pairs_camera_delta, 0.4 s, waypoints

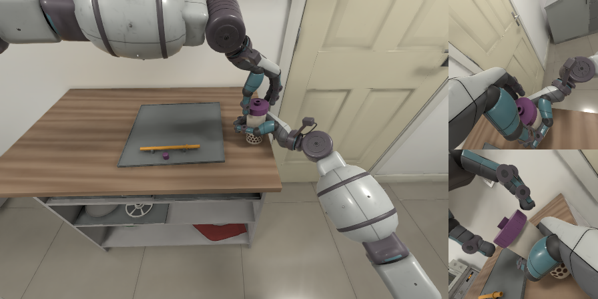R 48 -76 668, -99 11 10, 0 -69 72, 0, tips 26 49 148, 30 68 151, 6 58 148. L 105 -138 599, 0 71 71, -81 42 -41, 79, tips 21 -8 153, 30 -108 155, 6 -108 154. Camera 485, 0 -69 -72

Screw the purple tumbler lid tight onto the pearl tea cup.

R: position x=-2 y=+0 z=-1 rotation rx=+0.0 ry=-1.4 rz=+1.4 thumb thumb_x=+5 thumb_y=+21 thumb_z=-8 index index_x=-1 index_y=-16 index_z=-6 middle middle_x=+0 middle_y=+0 middle_z=+0 | L: position x=+1 y=+0 z=+1 rotation rx=+0.5 ry=-5.9 rz=-6.1 grip=-1 thumb thumb_x=+0 thumb_y=+0 thumb_z=+0 index index_x=+0 index_y=+0 index_z=+0 middle middle_x=+0 middle_y=+0 middle_z=+0
